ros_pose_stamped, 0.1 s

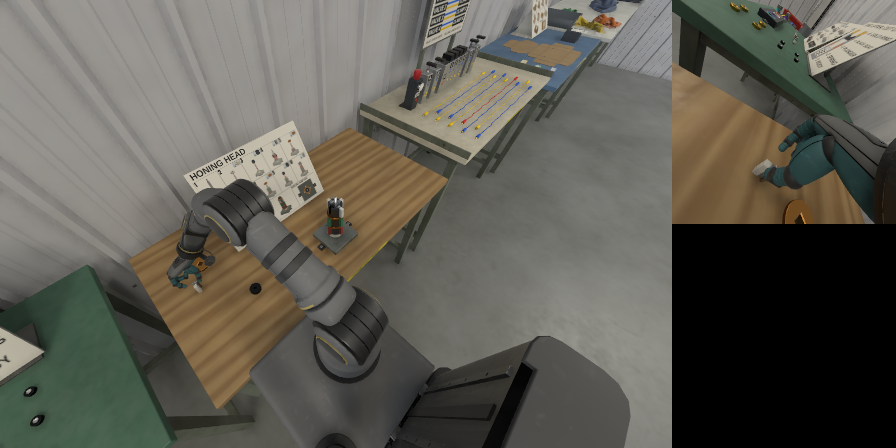R 520 186 65, -9 3 -100, 30 95 0, 16, tips 13 19 105, 13 60 105, 5 36 62. Base. Camera -8 106 762, 42 -43 -80, -72 -70 0
pose: {position: {x: 0.5197, y: 0.1857, z: 0.0645}, orientation: {x: -0.150, y: -0.987, z: -0.007, w: 0.049}}
gripper: {position: 0.0163}
thumb: {thumb_x: 0.0129, thumb_y: 0.0193, thumb_z: 0.1049}
index: {index_x: 0.0131, index_y: 0.0602, index_z: 0.1053}
middle: {middle_x: 0.0053, middle_y: 0.0364, middle_z: 0.0621}
base: {forward: 0.0000, left: 0.0000, turn_left: 0.000}

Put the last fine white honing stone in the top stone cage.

pose: {position: {x: 0.5190, y: 0.1856, z: 0.0550}, orientation: {x: -0.151, y: -0.987, z: -0.007, w: 0.049}}
gripper: {position: 0.0135}
thumb: {thumb_x: 0.0129, thumb_y: 0.0234, thumb_z: 0.1049}
index: {index_x: 0.0131, index_y: 0.0582, index_z: 0.1053}
middle: {middle_x: 0.0053, middle_y: 0.0370, middle_z: 0.0617}
base: {forward: -0.0001, left: 0.0000, turn_left: 0.000}
